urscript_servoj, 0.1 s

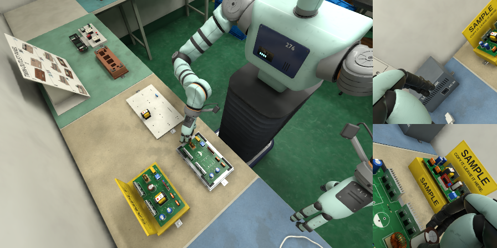R joints 49 29 -46 111 58 -103 78, 482 -31 109, 4 1 -100, 93 35 4, 19, tips 13 24 104, 17 55 105, 3 55 105. L joints 82 105 -57 121 113 -81 66, 442 347 346, 0 0 -100, -100 0 0, 81, tips 13 10 103, 18 -89 104, 3 -90 105. Torso joints 273. Base. Camera 645 225 767, -26 -41 -87, -78 62 -7
servoj([0.8618, 0.5037, -0.8007, 1.9386, 1.0152, -1.7914, 1.3646]) # right
rq_move(196) # right
set_thumb([0.013, 0.024, 0.104]) # right
set_index([0.017, 0.055, 0.105]) # right
set_middle([0.003, 0.055, 0.105]) # right
servoj([1.4293, 1.8260, -0.9882, 2.1156, 1.9680, -1.4178, 1.1552]) # left
rq_move(0) # left
set_thumb([0.013, 0.010, 0.103]) # left
set_index([0.018, -0.089, 0.104]) # left
set_middle([0.003, -0.090, 0.105]) # left
set_torso([0.273])
set_base([0.000, 0.000, 0.0000])

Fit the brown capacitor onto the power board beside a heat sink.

servoj([0.8885, 0.4924, -0.8154, 1.8968, 1.0440, -1.6703, 1.1975]) # right
rq_move(242) # right
set_thumb([0.014, 0.034, 0.101]) # right
set_index([0.017, 0.048, 0.103]) # right
set_middle([0.003, 0.052, 0.103]) # right
set_base([0.000, 0.000, -0.0001])
